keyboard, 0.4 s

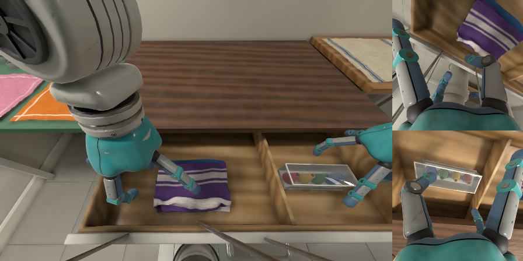R 343 295 105, -3 100 -1, -82 -2 56, 95, tips 0 -56 124, 96 0 109, 0 53 124, -96 0 108. L -95 236 61, -6 97 -23, 25 23 94, 38, tips 0 26 123, 96 0 108, 0 -26 123, -96 0 108. Base. Head -1 56. Camera 1158, 0 83 56, 100 0 0

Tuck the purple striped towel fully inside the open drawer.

R> a48 r1 s9 k1 q20 j3 x27 thumb 0 10 0 middle 0 -14 0 L> a1 f11 s2
